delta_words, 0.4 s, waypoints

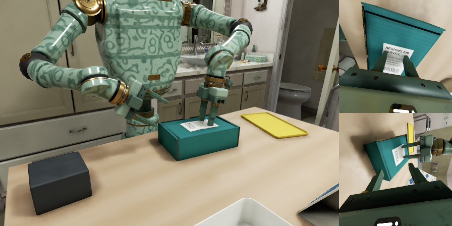R -38 229 669, 77 53 35, 48 -85 23, 69. L 129 283 743, -15 98 -8, 44 0 -90, 44. Base. Camera 372, 0 33 94, 100 0 0

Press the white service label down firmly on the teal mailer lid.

R left 58 up 33 near 21 tipaway 0 open 11 L right 1 down 5 cw 1 close 1 B500500500
